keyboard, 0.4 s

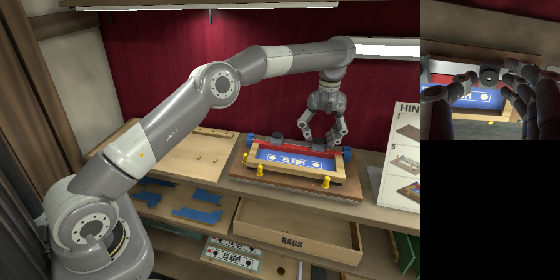R 358 481 737, 3 100 0, 97 -3 -25, 43, tips 0 -34 176, 30 32 178, 0 32 179, -30 32 178. Camera 582, -3 54 84, 100 5 0

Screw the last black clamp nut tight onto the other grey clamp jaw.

> q41
